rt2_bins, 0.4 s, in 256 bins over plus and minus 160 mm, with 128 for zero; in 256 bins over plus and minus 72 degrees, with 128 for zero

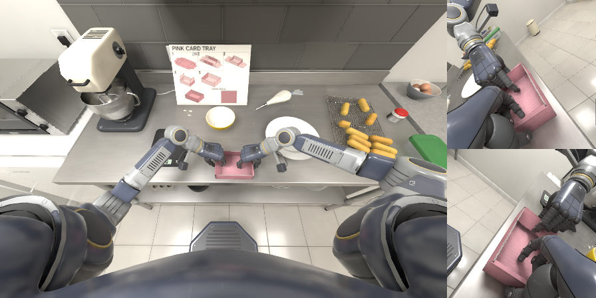R 400 -108 15, 0 0 -100, 2 100 0, 25, tips 21 19 124, 21 78 124, 5 40 63, -10 38 59, -21 38 54. L 400 29 28, 0 -10 -100, 2 100 -10, 8, tips 16 -33 124, 16 -70 125, 6 -43 74, -10 -40 66, -21 -39 60. Base. Head 0 58. Camera 101 -1 641, 53 0 -85, 0 -100 0

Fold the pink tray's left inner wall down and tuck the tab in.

0 128 128 128 128 128 128 190 128 128 128 128 128 128 128 128 128 128 128 128 128 128 128 128 130 126 134 128 128 255 129 112 122 130 142 124 128 128 124 128 128 124 128 128 124 128 128 128 128 128
